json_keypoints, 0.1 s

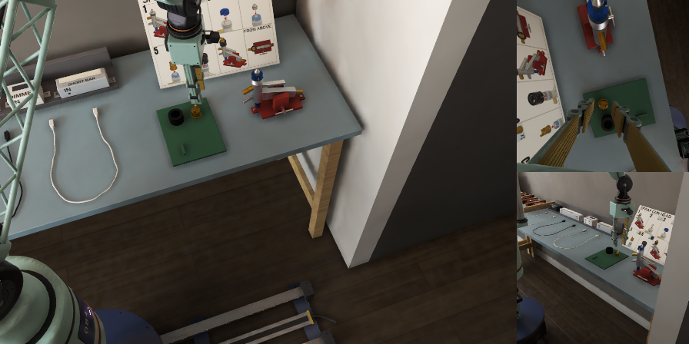R 588 536 120, 1 0 -100, -36 -93 0, 45. Base. Camera 467 -473 1210, 16 52 -84, 95 -31 -1
{"arm": {"points": [586.2, 535.8, 240.3, 599.4, 566.0, 120.4, 575.6, 505.2, 120.2]}, "base": [0.0, 0.0, 0.000]}

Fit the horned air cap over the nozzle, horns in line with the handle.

{"arm": {"points": [573.7, 537.5, 213.7, 583.1, 569.0, 93.8, 563.8, 506.7, 93.6]}, "base": [0.1, 0.0, 0.000]}
